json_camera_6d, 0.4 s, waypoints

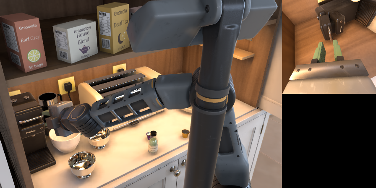R -288 74 840, -75 2 67, 20 96 20, 26. Camera 732, 0 -88 -48
{"arm": {"position": [-0.288, 0.074, 0.840], "rotation": [0.636, -0.282, 0.718, 0.199, 0.959, 0.200], "gripper": 0.026}}

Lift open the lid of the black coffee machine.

{"arm": {"position": [-0.351, 0.083, 0.875], "rotation": [0.632, -0.266, 0.728, 0.193, 0.964, 0.185], "gripper": 0.026}}
